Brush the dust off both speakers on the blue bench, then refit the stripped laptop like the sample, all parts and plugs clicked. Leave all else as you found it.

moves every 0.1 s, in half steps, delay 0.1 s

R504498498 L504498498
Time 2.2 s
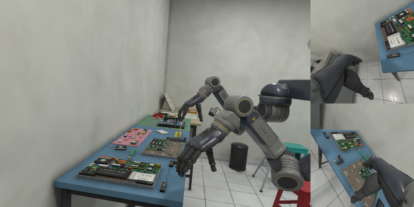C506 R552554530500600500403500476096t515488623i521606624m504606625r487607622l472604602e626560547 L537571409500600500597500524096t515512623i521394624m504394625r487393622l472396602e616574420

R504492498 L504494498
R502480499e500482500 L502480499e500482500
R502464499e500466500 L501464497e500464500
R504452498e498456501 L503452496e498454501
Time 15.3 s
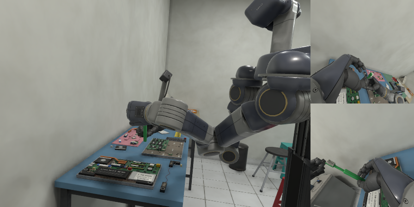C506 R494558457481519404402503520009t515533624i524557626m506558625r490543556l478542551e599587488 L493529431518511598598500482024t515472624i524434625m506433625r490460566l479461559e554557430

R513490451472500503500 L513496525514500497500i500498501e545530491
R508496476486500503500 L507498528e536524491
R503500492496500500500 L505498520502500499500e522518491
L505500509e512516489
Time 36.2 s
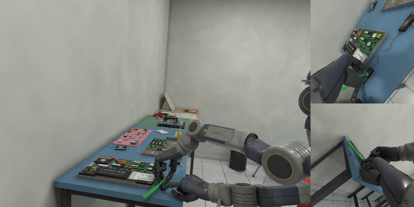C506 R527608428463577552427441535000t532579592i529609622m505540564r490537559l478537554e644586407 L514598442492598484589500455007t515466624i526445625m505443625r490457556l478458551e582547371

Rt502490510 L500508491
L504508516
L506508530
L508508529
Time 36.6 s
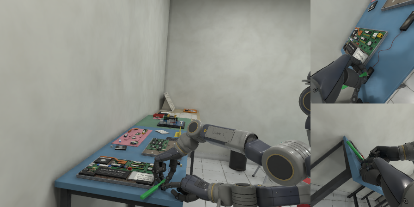C506 R527608428463577552427441535000t532579592i529609622m505540564r490537559l478537554e644586407 L514598443492598484589500455006t514466625i526446624m505443625r490457556l478458551e582547371

Rt502490509 L506508504
L502508477
L496508462
L497508463
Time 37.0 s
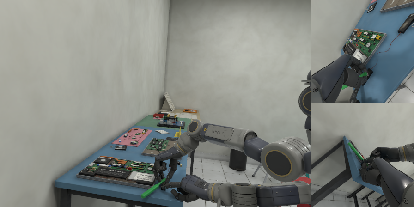C506 R528608428463577552427441535000t533579592i529609622m505540564r490537559l478537554e644586407 L514598443492598484589500455007t514466625i526446625m505443625r490457556l478458551e582545372

L501508488
L504508516
L507508532t507468486m500514493
L509504531
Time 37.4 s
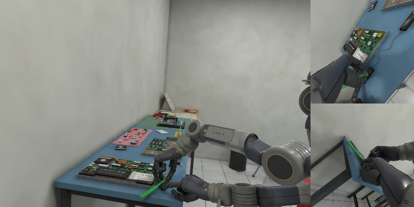C506 R527608428463577552427441535000t533579592i529609622m505540564r490537559l478537554e644586407 L514598444492598484589500455006t514466625i526447624m505443625r490457556l478458551e581544372

L509490518
Rt501490510 L504472503
L495458489
L492460479
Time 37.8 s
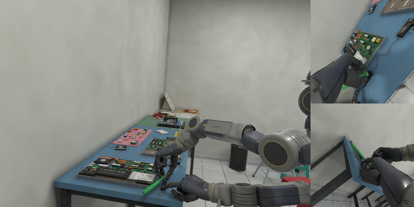C506 R527608428463577551427441535000t533579592i529609622m505540564r490537559l478537554e644586407 L514595446492598484589499455007t515466625i526446625m506443625r490457556l478458551e581541374

L495474485
L497486495
hold
hold
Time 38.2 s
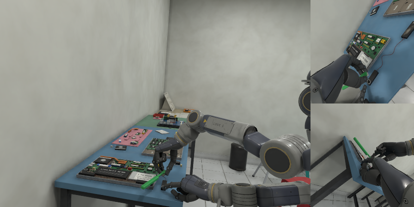C506 R527608428463577552427441535000t532579592i529609622m505540564r490537559l478537554e644586407 L513590444492598484589499455007t515466625i526446625m506443625r490457556l478458551e581544373

L502502499498500501500
L503512496493502499500
L502524495487504497500
Rt502491509 L500528496490502498500
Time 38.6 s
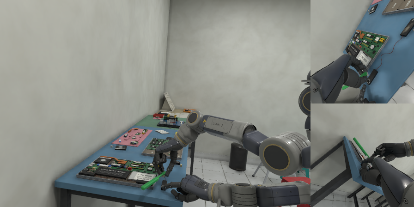C506 R527608428463577552427441535000t532579592i529609622m505540564r490537559l478537554e644586407 L513593443493597479588496454007t515466625i526446625m506443625r490457556l478458551e580540374

L501526497t507468486m499513493
L501524497
L500522496
L496512484
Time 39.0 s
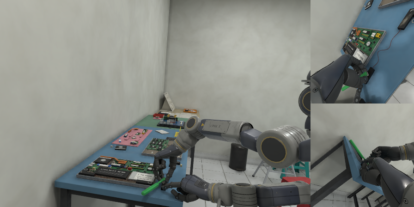C506 R527608428463577552427441535000t532579592i529609622m505540564r490537559l478537554e644586407 L514597443493597477588495453007t516466625i526446625m505443625r490457556l478458551e579538374

L496504475
L500504491i494517492
L504504516
L506502521
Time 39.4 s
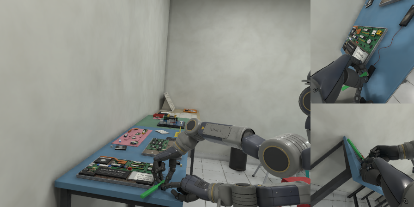C506 R527608428463577552427441535000t532579592i529609622m505540564r490537559l478537554e644586407 L513598442493597477588495454006t516467625i528448624m505443625r490457556l478458551e579539374

L506502512
Lt507467485i491516492
hold
hold
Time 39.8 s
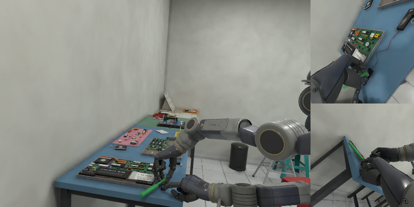C506 R527608428463577552427441535000t532579592i529609622m505540564r490537559l478537554e644586407 L514598444493597477588495454007t516467625i527447624m505444625r490457556l478458551e578534375

hold
hold
hold
R502484499 L501468497
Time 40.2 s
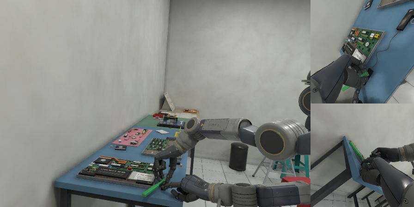C506 R527608428463577552427441535000t532579592i529609622m505540564r490537559l478537554e644586407 L514598444493597477588495453007t517467625i526447625m505444624r490457556l478458551e579534375

R502452499e496500504 L500432496
R502426499e488502515 L503412496
R504420498t499504497e484502513 L504412496
R505440497t499507494e488500495 L505432497
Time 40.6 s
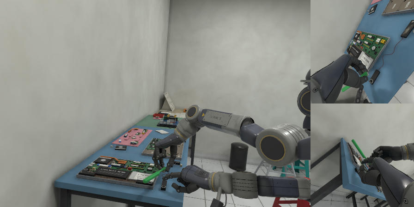C506 R527597429464578552426442535000t534571601i529609622m505540564r490537559l478537554e642586408 L513584444493597477588495454007t517467625i526446625m505444624r490457556l478458551e580538375

R504464498e495498482 L503458496
R501482497 L501480497
L501492497t505467485i493518491m500511494
L501498497
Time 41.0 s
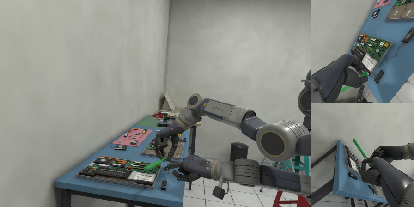C506 R528590428464577552426442535000t533577595i529609622m505540564r490537559l478537554e641586406 L514576444493597477588495453007t517467625i526446625m505444624r490457556l478458551e580535376

hold
hold
hold
hold
L502498495
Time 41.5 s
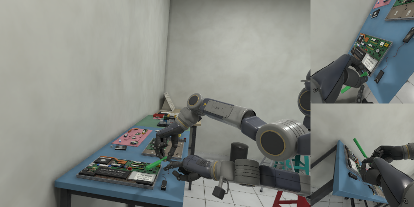C506 R528590428464577552426442535000t533577595i529609622m505540564r490537559l478537554e641586406 L514576444493597477588495454007t517467625i525446625m506444624r490457556l478458551e580535376

hold
Lt504467485i495518492m500510496
hold
Lt504466484i496517491
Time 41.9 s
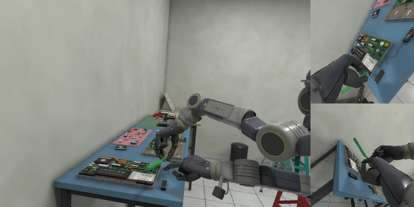C506 R528590428464577552426442535000t533577595i529609622m505540564r490537559l478537554e641586406 L514576444493597477588495454007t517466625i522444625m506444625r490457556l478458551e580535376

Lt504467485i499517492
R502482499
R502450499
R503430496 Lt503468485i495520491m499512493
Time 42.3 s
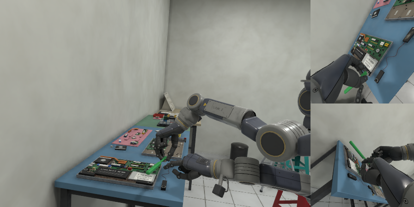C506 R527587429464577552426442535000t533577595i529609622m505540564r490537559l478537554e641586405 L514576444493597477588495454007t517465624i525444625m507443626r490457556l478458551e580535376

R503426496
R502444499 Li496519491
R502474499 Li502517493m499510495
R502494499
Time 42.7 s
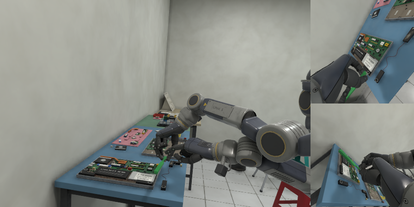C506 R528574429464578552426442535000t533578595i529609622m505540564r490537559l478537554e637583391 L514576444493597477588495454006t517465624i519443625m506444624r490457556l478458551e580535376

hold
Lt502469485i496519491m500512494
L503498496
hold
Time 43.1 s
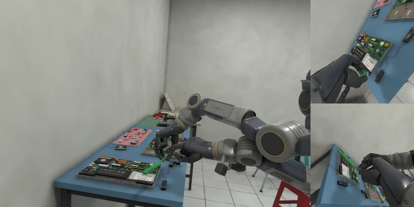C506 R528574429464577552426442535000t533578595i529609622m505540564r490537559l478537554e637583392 L514576444493597477588495454006t515465624i527446625m508442626r490457556l478458551e580535376

R506508499 L501486497
R515524499499498498500 L499464498t507468485i492516492
R521536503500496496500 L497448499
R524536503500496496500e525512568 L497442499
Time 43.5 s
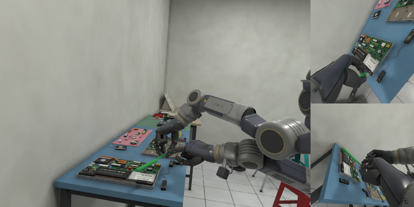C506 R529578429464578552425443534000t533578595i529609622m505540564r490537559l478537554e639584396 L513571444493597477588495453006t512465624i527448624m509441626r490457556l478458551e580534376

R522526522498488487500e522504531 L496432493t510468486
R522516547496474475500e513500504 L495416485
R523504563495466469500e493504521 L499426467501496502500e504494504
R518494567495464469500e472508559 L508460445501492502500
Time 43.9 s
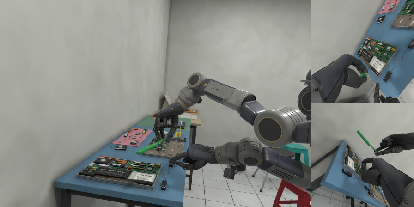C506 R534583438469584544412457521000t533578595i529609622m505540564r490537559l478537554e643586406 L512554441493597477589496455006t514465624i527447624m509441626r490457556l478458551e579528378

R513490565495462471500 L515488427501492502500t510468485m497515492
R506486548494456470500 L518498408499490503500
R503484528490450467500 L521506391499486503500
R496480500488446468500 L523510381499486503500
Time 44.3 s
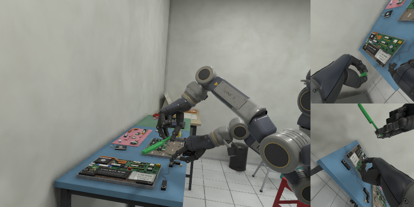C506 R536581449478592532402479492000t533578595i529609622m505540564r490537559l478537554e633585432 L516552422493597478592498462006t515466624i527447624m509442625r490457556l478458551e583546372

R486474473486444469500 L525510376499486503500
R480472456485444470500 L525510373499484503500
R480472452482444473500 L524510374499484503500t509467485
R481474454479444477500 L523510376499486503500e517552458
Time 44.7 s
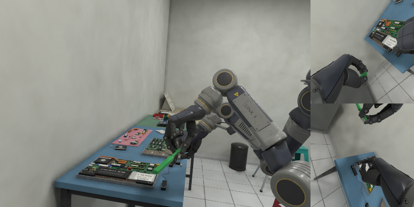C506 R533577443489598517410497457000t533578595i529609622m505540564r490537559l478537554e622577453 L521554399493597478596501471006t515466624i527447625m509442625r490457556l478458551e586558365

R481474458479444481500 L524508378499486503500
R485478465482456487500 L520508402498488501500
R490486476487472491500 L514506435498492501500t509467484
R497494486493486495500 L509502464
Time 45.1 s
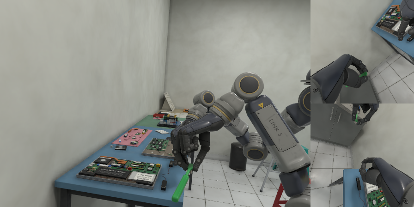C506 R529572434499600501432500426000t533578595i529609622m505540564r490537559l478537554e607564463 L525556375493597478598503480006t517466625i527446625m509442625r490457556l478458551e590569355

R501496493497494499500 L505500484500498500500
hold
hold
R501500497
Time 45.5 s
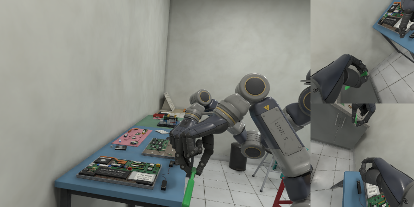C506 R529571434500600499434499424000t533578595i529609622m505540564r490537559l478537554e606564463 L526556373493597477598503481006t518466625i527446625m509443625r490457556l478458551e590570354

B502496500
Lm496512494 B507487500
L500500500 B513476500
B519466500
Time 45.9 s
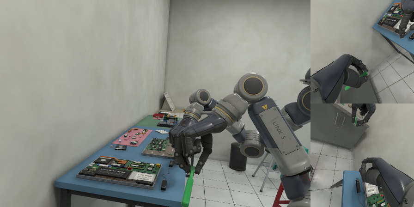C506 R528571436499600500434500425000t533578595i529609622m505540564r490537559l478537554e606564465 L525556376493597478598503481006t518466625i527446625m507443625r490457556l478458551e589570356

B524457500
B528450500
B530447500
B530446500
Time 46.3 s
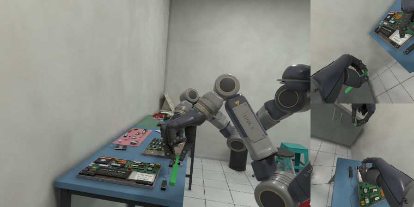C506 R520572462500600500434499425000t533578595i529609622m505540564r490537559l478537554e597564492 L516556402493597477598503481006t520466625i527445625m505444624r490457556l478458551e580570383

B529447500
B527451500
B524457499
Lt504467484 B520465499
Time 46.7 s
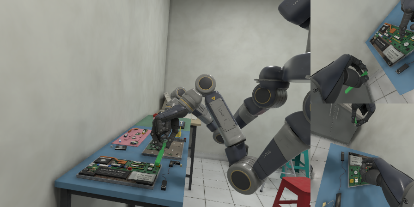C506 R513572484500600499434499425000t533578595i529609622m505540564r490537559l478537554e591564510 L509556424493597477598503481006t520466625i527445625m505444624r490457556l478458551e574570401

B514475500
B508486500
hold
hold
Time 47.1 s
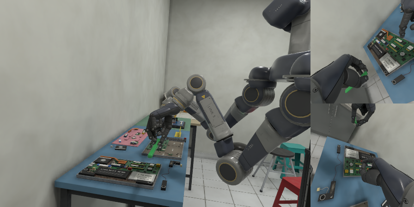C506 R509572495500600499434499425000t533578595i529609622m505540564r490537559l478537554e586564523 L505557435493597477598502480006t519466625i527445625m505444624r490457556l478458551e570570414

hold
hold
hold
Lt504467485i492519491
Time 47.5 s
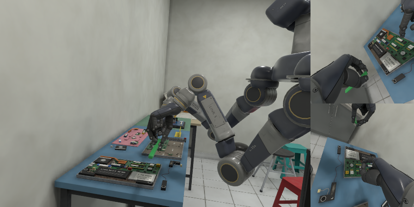C506 R510571493500600500434499425000t533578595i529609622m505540564r490537559l478537554e587564523 L506556433493597478598503481006t519466625i527445625m505444624r490457556l478458551e570570414

hold
hold
R534514510496508509500 L513516525500498500500t503467484
R569530526490516516500 L523534558498496501500
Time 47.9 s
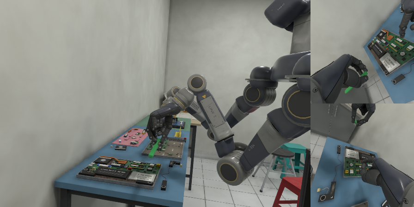C506 R510572494499600499434499425000t533578595i529609622m505540564r490537559l478537554e586564523 L506557434493597478598503481006t518466625i526445625m505444624r490457556l478458551e570570414

R592540536488522520500 L534546581496496502500
R602544538484524522500 L539550590496494502500
R604546537482526522500 L535554592498494501500
R599548537483524520500 L534554590499494503500
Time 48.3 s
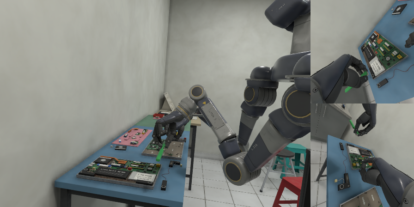C506 R530581503482598489424479439000t533578595i529609622m505540564r490537559l478537554e610581507 L513567453493596474599503485006t517466625i526445625m505444625r490457556l478458551e575571416

R585558531486520516500 L534556590499494503500
R569566526487516513500 L535554592498494501500
R543564514492508506500 L534552590498494501500
R518554504496502502500 L531548583
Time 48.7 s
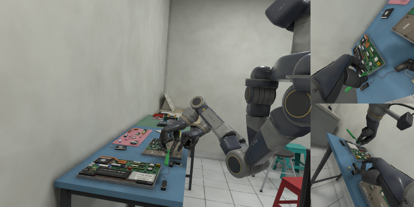C506 R546595509467593482419462454000t533578595i529609622m505540564r490537559l478537554e616587473 L520581476493596472599504490006t517466625i526445625m505444625r490457556l478458551e580566423

R507534501 L523540558500498500500
R504516498 L515530530500498500500
R501504497 L507520510
L503510501
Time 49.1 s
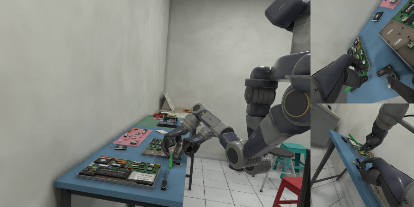C506 R547600510467593481419462455000t533578595i529609622m505540564r490537559l478537554e616587470 L523588485494595471600504491006t517466624i526445625m505444625r490457556l478458551e580563427

L501504497
Lt503467484
hold
R501500497
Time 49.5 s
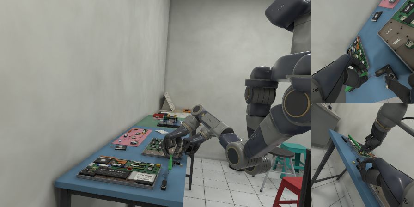C506 R547600510467593482419462454000t533578595i529609622m505540564r490537559l478537554e616587470 L523589485494596471600504491006t517466624i526445625m505443625r490457556l478458551e581563427

hold
hold
R500514500 L509518527496508497500
R501528502502500499500 L514534554493516495500
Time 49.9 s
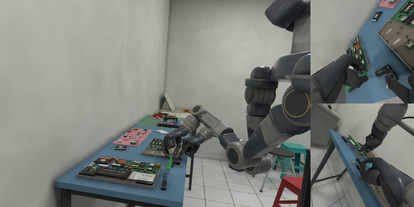C506 R547601510467593482419462454000t533578595i529609622m505540564r490537559l478537554e616587470 L523590486494596471599504490006t516466624i526446625m505443625r490457556l478458551e581563427

R501528502 L511534539494512496500
R502520499 L505528511
R501512497 L501522497
R502508495i500500499 L500518496
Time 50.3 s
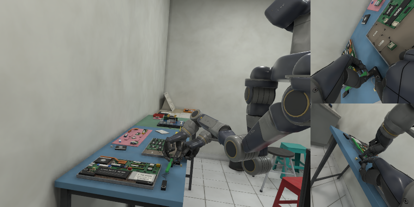C506 R547606510467593482419463454000t533578595i529611621m505540564r490537559l478537554e615587469 L525597493494594468599501483006t516466624i526446625m505443625r490457556l478458551e580558431

R501508497i500499500 L501510497
hold
R499504498
hold
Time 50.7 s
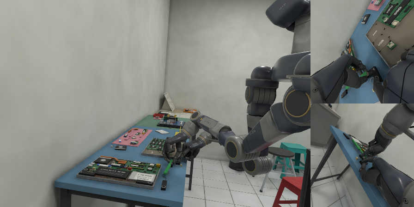C506 R547607510467592482419462455000t533578595i528613620m505540564r490537559l478537554e615587469 L525598493493595469599502484006t515466624i526447625m505443625r490457556l478458551e580559430

Ri501496502 L504508498t505466484i494516492m500512494
L507506514
Ri501495502 L510506524
Ri501494502 L502504504
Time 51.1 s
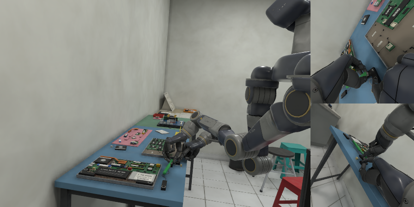C506 R547607510466592482420462455000t533578595i529612620m505540564r490537559l478537554e615587469 L525598495493595468599501484006t514466624i525447625m506443625r490457556l478458551e580557432

L493504477
L490504458
Ri500493503 L494502458
Ri500493503 L504500487
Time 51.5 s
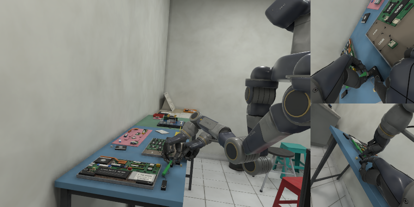C506 R547607510466592481420462455000t533578595i529612620m505540564r490537559l478537554e615587469 L524599490494595469599501483006t515466624i525446625m506443625r490457556l478458551e580561428

Ri500493503 L513502518
Ri500493503 L514502536
L512502537t507466484
L502502508
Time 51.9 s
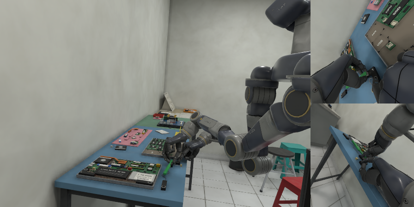C506 R547607510466592481420461455000t533578595i529611621m505540564r490537559l478537554e615587469 L526599496494595468599501484006t515465624i525446625m506442625r490457556l478458551e579556433

Ri500494502 L493502477
L490502458e509536473
L494502458
Ri499492502 L504502487
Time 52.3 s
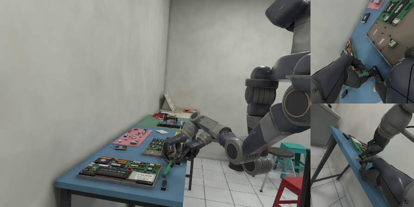C506 R547607510466592481420461455000t533578595i529612621m505540564r490537559l478537554e615587469 L524598491494595469599501483006t516466624i525446625m506442625r490457556l478458551e580560430

L512502519
Ri500492502 L514502536
Ri500492503 L510502538
Ri500491503 L500502509
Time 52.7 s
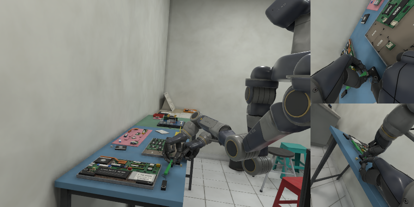C506 R547607510466592481420461455000t533578595i529610621m505540564r490537559l478537554e615587469 L526598496494595468599501484006t515465624i525445625m506442625r490457556l478458551e580555433

Ri500491503 L493502477
L490502458
L494502458
L504502487
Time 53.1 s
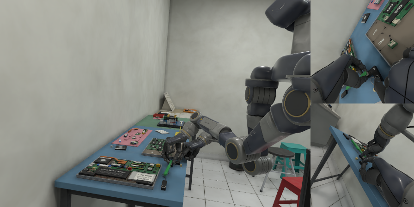C506 R547607510466592481420461455000t533578595i529611621m505540564r490537559l478537554e615587469 L524598491494595469599501483006t516465624i526445625m506442625r490457556l478458551e580560430

L512502519
Ri500491503 L512502537
L509502536
Ri500491504 L502502508
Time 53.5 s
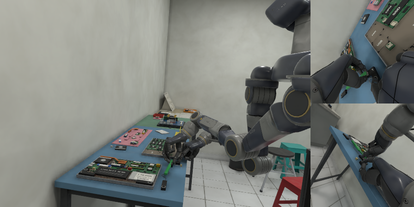C506 R547607510466592481420461455000t533578595i529610621m505540564r490537559l478537554e615587469 L526598496494595468599501484006t516465624i525445625m506442625r490457556l478458551e580555433

L493502477
L490502458
Ri500491503 L494498456
L496486470
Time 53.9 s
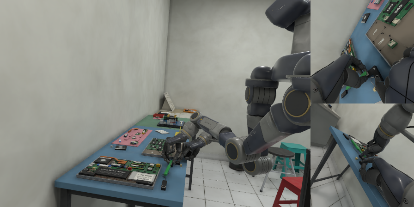C506 R547607510466592481420461455000t533578595i529611622m505540564r490537559l478537554e615587469 L524598490494595468599501483006t516465624i526445625m506442625r490457556l478458551e580562428

L498470487
L500458487
L498458479
L498472483
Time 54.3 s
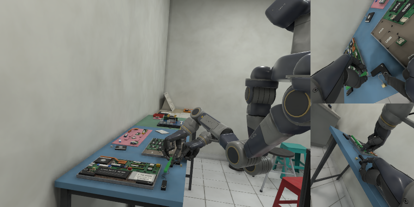C506 R547607510466592481420461455000t533578595i529611621m505540564r490537559l478537554e615587469 L524591486494595468599501483006t516465624i526445625m506442625r490457556l478458551e580563427

Ri499491503 L498486492
L499494498
Ri499491502
hold
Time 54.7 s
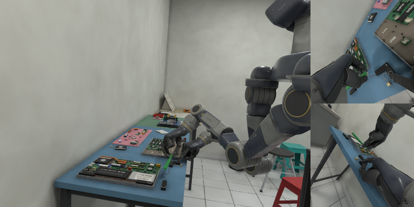C506 R547607510466592481420461455000t533578595i529611621m505540564r490537559l478537554e615587469 L523589486494595468599501483006t516465624i526445625m506442625r490457556l478458551e580563427

Ri499490502
R501500497 L502492499
R501474497i500490503 L502458499
R502444499i500489503 L502426499
R504426498i500499501 L501428497
